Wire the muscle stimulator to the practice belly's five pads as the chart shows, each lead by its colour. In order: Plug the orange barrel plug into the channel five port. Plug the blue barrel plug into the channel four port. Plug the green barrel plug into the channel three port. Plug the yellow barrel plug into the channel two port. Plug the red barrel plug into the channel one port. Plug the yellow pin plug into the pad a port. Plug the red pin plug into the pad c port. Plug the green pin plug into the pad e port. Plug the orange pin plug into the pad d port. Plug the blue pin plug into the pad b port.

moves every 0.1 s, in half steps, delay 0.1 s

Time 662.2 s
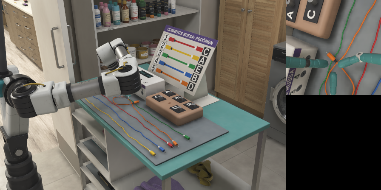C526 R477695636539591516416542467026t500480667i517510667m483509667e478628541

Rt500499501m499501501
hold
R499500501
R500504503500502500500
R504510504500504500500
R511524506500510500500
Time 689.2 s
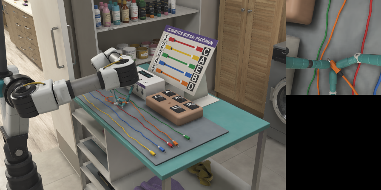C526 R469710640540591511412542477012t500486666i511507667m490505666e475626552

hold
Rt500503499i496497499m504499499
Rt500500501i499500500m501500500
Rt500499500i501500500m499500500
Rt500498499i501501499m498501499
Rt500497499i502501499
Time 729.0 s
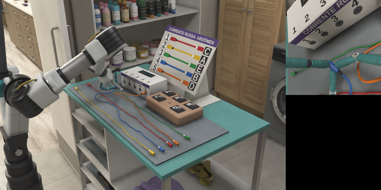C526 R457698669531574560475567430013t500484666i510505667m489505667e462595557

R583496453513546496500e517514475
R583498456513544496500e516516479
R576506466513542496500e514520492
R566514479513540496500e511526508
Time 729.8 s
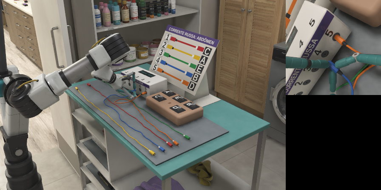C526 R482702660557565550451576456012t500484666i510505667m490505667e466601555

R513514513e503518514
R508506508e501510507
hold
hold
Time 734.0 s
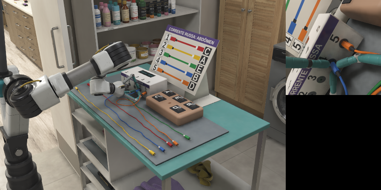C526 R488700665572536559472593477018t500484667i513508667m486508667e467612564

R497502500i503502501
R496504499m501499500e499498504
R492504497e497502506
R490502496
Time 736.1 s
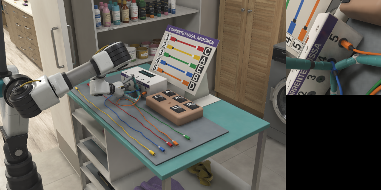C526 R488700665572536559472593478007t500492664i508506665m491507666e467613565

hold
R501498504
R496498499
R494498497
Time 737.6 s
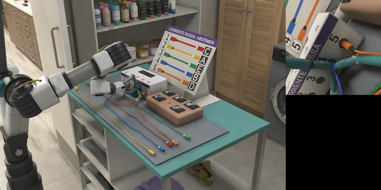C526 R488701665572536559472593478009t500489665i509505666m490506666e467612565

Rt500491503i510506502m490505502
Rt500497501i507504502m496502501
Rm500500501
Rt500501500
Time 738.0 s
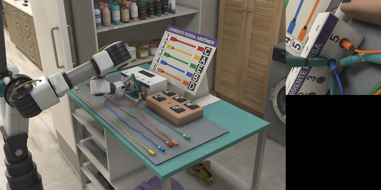C526 R488700665572536559472593478032t500478668i520512668m480511668e467612565

R497498497m501500500
R493496496
R486494489i500499500
R476486484i499499500
R466474477499498501500e499474487
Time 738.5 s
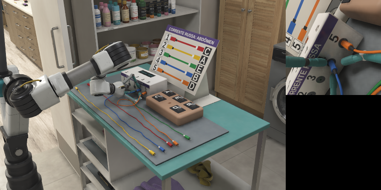C526 R487700664572536559472593478031t500479668i521512668m482511668e467612564

R458460477496496501500i499499500
R452456486492492503500i499499500
R449464500486486506500
R448478518479478510500i499500500
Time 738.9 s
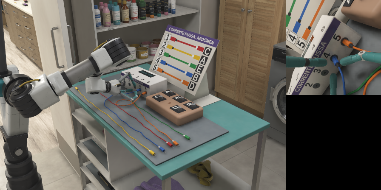C526 R481695661571537560472593475030t500479668i519511668m482511668e466607563

R448488533475472511500e482450487
R448494541470468513500
R446498548469466511500
R445500549467466513500
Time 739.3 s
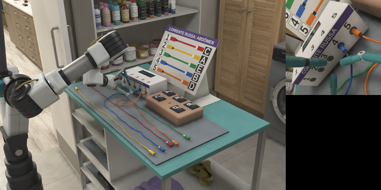C526 R472694666558551564472586457029t500479668i519511668m482511668e462597561

R445500549469466511500e470462516
R443500551469464511500e467464521
R442500552470464510500
R441500554469462508500
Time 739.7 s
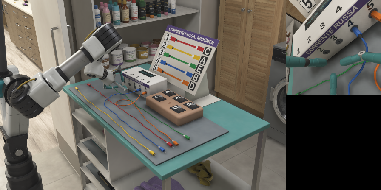C526 R462696674542566562477574437029t500479668i518511668m482511668e456591565

R442502555470462507500
R439500558473460507500
R438502559475460506500
R436504558477460506500
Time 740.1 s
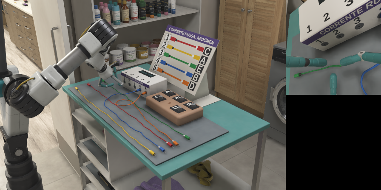C526 R451697683527577558490562422029t500479668i518511668m482511668e454592571

R436504558477458506500
R434506558480458506500
R434506558482456504500
R435506559484456504500
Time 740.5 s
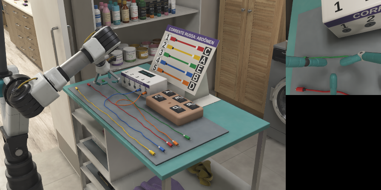C526 R441698691514584552505552415029t500479668i518511668m482511668e456600575

R438506562486456506500
R452510565489456506500
R467514569490456507500
R489518574492458508500
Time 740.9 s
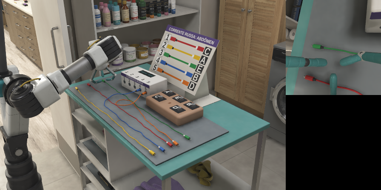C526 R430700701499589546525544414029t500479668i518511668m482511668e455613584

R506520576493458510500
R516520575494462511500
R518518566496466510500
R513514549497476506500
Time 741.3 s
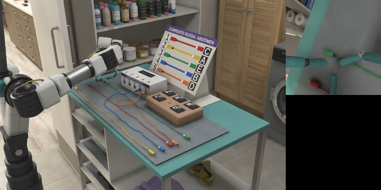C526 R429703712484591539542542419029t500479668i518511668m482511668e449629595

R506508531500484503500
hold
R500498506
hold
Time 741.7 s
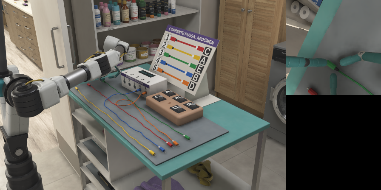C526 R431705719476591535550542424029t500479668i518511668m482511668e441638604

hold
hold
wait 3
R499498496
hold
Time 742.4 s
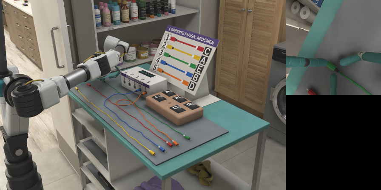C526 R431705719476591535550542425029t500479668i518511668m482511668e441638604

hold
hold
hold
R493502499500498500500
R487506499500496500500
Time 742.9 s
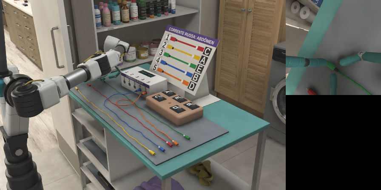C526 R431705719476591535550543425029t500479668i518511668m482511668e441637603

R479512499499492499500
R473518499499492499500
R476522499499492499500
R483522497500496500500
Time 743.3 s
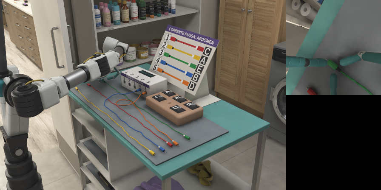C526 R427708719475591534553542427029t500479668i518511668m482511668e440639604

R490522499
R494518497
R496516499
hold
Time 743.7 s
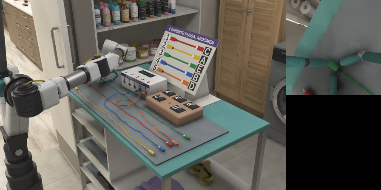C526 R427711719475591534554542427029t500479668i518511668m482511668e440641604

R497506500
R497506500
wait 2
Rt500505500i496499501m504499501
hold
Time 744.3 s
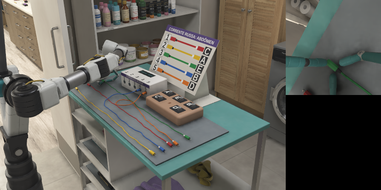C526 R427712719475591534554542427028t500479668i518510667m482510667e440641605

Rt500505500i496499501m504499501
Rt500500499i496498500m504498500
Ri496498500m504498500
Rt500499500i496498500m504498500
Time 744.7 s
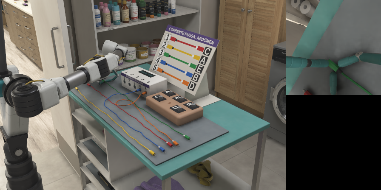C526 R426712719475591534554542427020t500483668i514508667m486508667e440641605

Ri496498501m504498501
Ri500501501m504498501
Rt500501500i499500500m501500500
Rt500504498i496499497m503499497
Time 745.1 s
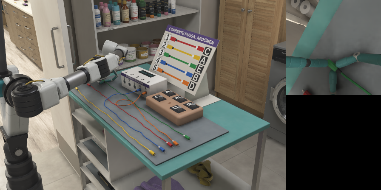C526 R427712719475591534554542427016t500481667i512505668m489505668e440641605

Rt500506497i493497496m506497496
Rt500506497i492497496m507497496
R499500499
R499494499
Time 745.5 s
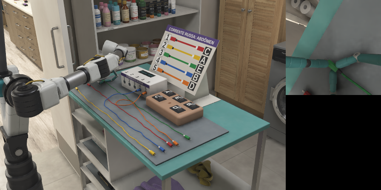C526 R426712719475591534554542427015t500483666i511506666m490505666e440641605

R499484499
R499472499
R497468497
R496470499
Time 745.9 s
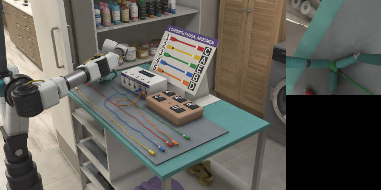C526 R427709719475591534554542427014t500483666i511506666m490505666e440639604

R496480499
R497486500
hold
hold
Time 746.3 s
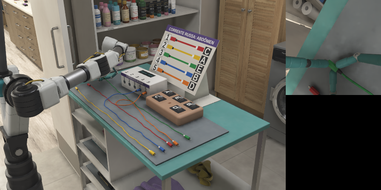C526 R427707719475591534554542427014t500483666i511506666m490505666e440638604

hold
R499494496500502500500t500506497i492495496m508496496
R501488493500506497500t500509496i489494494m511495494
R507474484500516494500
R513464473500528494500i488494494
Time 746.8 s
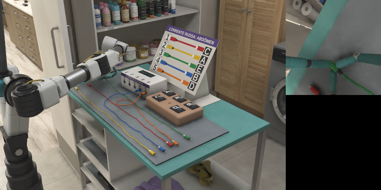C526 R427705718477591534552541425013t500484666i511506666m490505666e442636603

R518464456501538493500m511494494e552432448
R523472441501542493500
R527482428501544493500
R530488422503546494500
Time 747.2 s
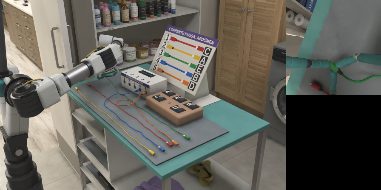C526 R432700710489591539536540416013t500484666i511505666m490505666e451624593

R535492422503548494500
R537494424503548497500
R538494428504546499500
R540494429507546499500
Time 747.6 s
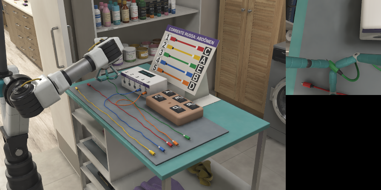C526 R438699699501591542516542410013t500484666i511505666m490505666e455614585

R541496431508544497500
R542496432511544497500
R545496435513544499500e494436458
R548496438516546499500e490436459
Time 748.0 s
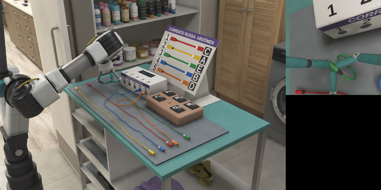C526 R448699687515587546491548413013t500484666i511505666m490505666e457601573

R549494439517544497500m512496494
R548496441518544496500e490454467
R549496442520544494500e499470467
R549498445520544494500e500480475
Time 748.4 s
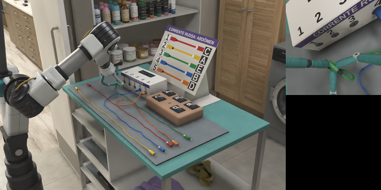C526 R456698678527582550473556422013t500484666i511505666m490505666e455593569

R552498448521544493500e504490479
R552500456523542492500e513508484
R549506467523542489500
R545514480523540489500
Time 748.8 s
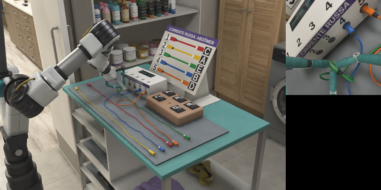C526 R466698670542575551458566438013t500484666i511505666m490505666e456590564

R537526497520536489500
R530532513518532490500
R524530518513522493500
R520524520507514496500t500509495i487494493m512494493
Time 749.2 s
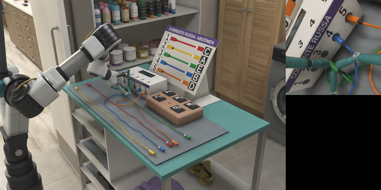C526 R474702670557566549451575457013t500485666i511505666m490505666e457597570

R514512514
R508506508
hold
R500500503501500499500
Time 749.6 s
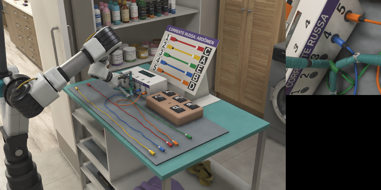C526 R476704671559565548450576459013t500485666i511506666m490505666e457599572

hold
hold
hold
R501500504
R503500506
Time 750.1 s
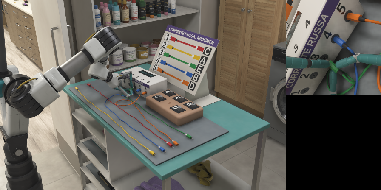C526 R476704672559564549450577459013t500485666i511506666m490505666e457599572

R506500508
R506498508
R506498508e499502504
R506498508
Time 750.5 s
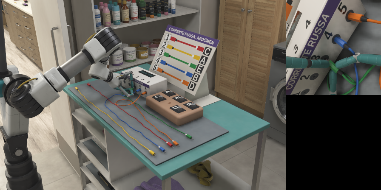C526 R477704672559564548450577459013t500485666i511506666m490505666e457600573

hold
hold
hold
R503496503503500494500
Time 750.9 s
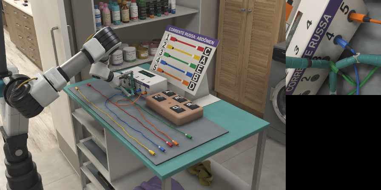C526 R478704673559564548450577460012t500485666i510506666m490505666e456599573

R504494504508500489500
R504492504514500480500
R503490503518498476500
R503488503520498475500e494518523
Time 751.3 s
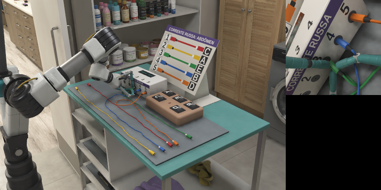C526 R479704674563558551455581463012t500486666i510506666m490505666e456601575

R503486503521500473500e494518523
R503486506523500475500e493522527
R504488507520500477500t500502500i487493495m514494494
R508490508514500483500i487493494
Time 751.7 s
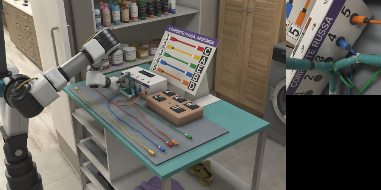C526 R479702674570543557467590473007t500493662i510505665m489504666e455604579

R513490510t500502500
hold
Ri486493494
R506492506m515494493
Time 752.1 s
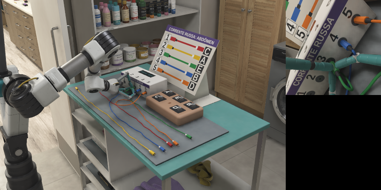C526 R479701674572537559472593477007t500493662i510505666m489504667e454605581

R503494503
R501494501t500502499
hold
Rt500503499
Rm515494492
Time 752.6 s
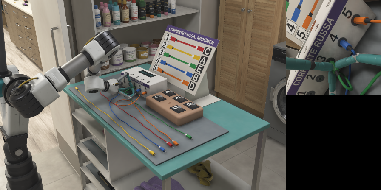C526 R479701674572536559472593477006t500493663i510504666m489503667e454605581

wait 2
Rt500502499i487494494m514495493
Rt500498502i494498497m507499496
Rt500493504i501502500m500503499
Rt500492504i504503501m497505500
Rt500493503i504503502
Rt500497501i504502501m497504501
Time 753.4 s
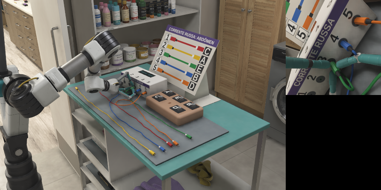C526 R480700674572536559472593477017t500485667i513508667m487508667e454605581

Rm499501500
R499500501i502501501
R497502500i501500501
R493504496
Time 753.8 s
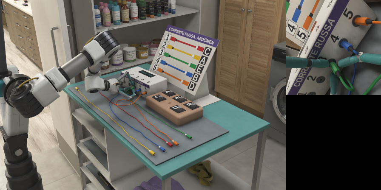C526 R480701674572536559472593477021t500484667i515509668m486509667e454605581

R492504494m500499500
Ri500499500
hold
hold
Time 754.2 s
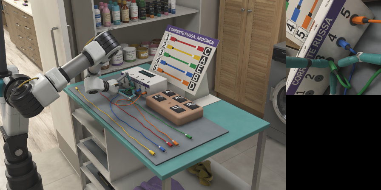C526 R479701674572536559472593477020t500484667i515508668m486508667e455606581

Ri499499500
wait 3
R496496501
R497496503
Ri500501500
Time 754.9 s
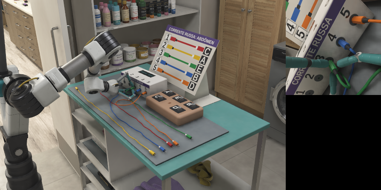C526 R479701674572536559472593477019t500484667i514507668m486508667e455606581

R497498503
hold
hold
R497498500504498493500t500505500i496497500m504498500
R497498497510496487500
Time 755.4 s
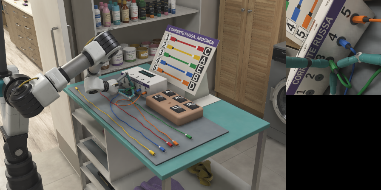C526 R479701674572536559472593477019t500484667i513508667m486508667e455606581

R497498497510496487500t500505500i496497500m504498500e499516513
R497498500506498494500t500499500i499500500m504498500
R499496501497500503500t500504498i496498498m504498498
R501492504492502511500t500511493i487493492m512493492
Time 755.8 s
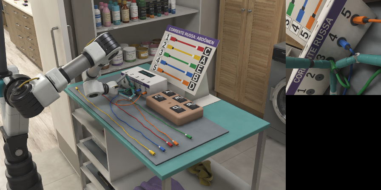C526 R479701674573530562477596481011t500487668i511506668m490506668e454607582

R507492507t500515491i483491489m515491489
R511494511
R517496514497500503500t500513493i484490490m516491491
R521498518t500514492i482488488m518490489
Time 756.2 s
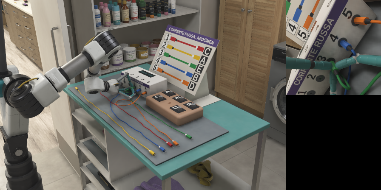C526 R479700674572535560473594478007t500491665i509506666m491505666e455606581

R521498518t500515491i480487487m519489488e501504501
R518498516t500515491i479486486m520488487e501504501
R504498504e497498503
R496498499
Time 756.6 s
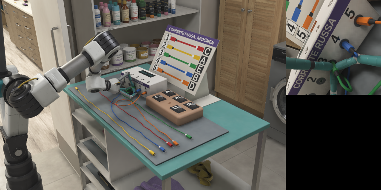C526 R481700675572536559472593477007t500492664i509507666m491506665e455606580

R494498497
R494498497
hold
hold
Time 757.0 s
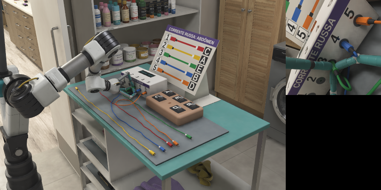C526 R480700675572536559472593477007t500491664i509506666m491505666e454605581

hold
hold
R496498499
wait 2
Rt500514491i482488487m518490488
Rt500504497i492494494m508496495
Rt500492501i505502500m496503500
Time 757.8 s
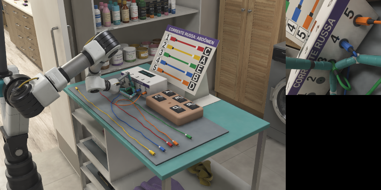C526 R480701675572536559472593477007t500491665i509506666m491505666e454605580

Rt500488503i509505502m491505502
Rt500488503i510505502m490506502
Rt500494502i509504502m494504502
Rt500499500m498501500
